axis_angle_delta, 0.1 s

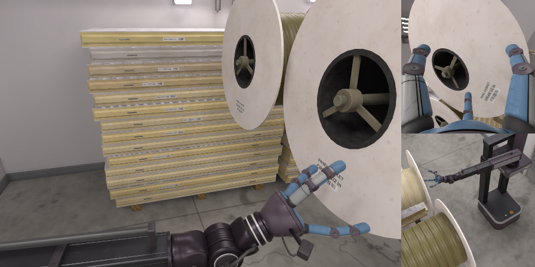R -48 -947 1347, -7 -88 47, 31 -47 -83, 142, tips 0 -82 147, 71 41 147, -71 41 147. Camera -344 -598 1633, 87 -24 -42, -26 -97 1

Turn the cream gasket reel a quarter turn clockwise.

position: 0.2 -2.0 0.3; rotation: -1.00 -0.08 0.00 1.0; thumb: 0.0 0.0 0.0; index: 0.0 0.0 0.0
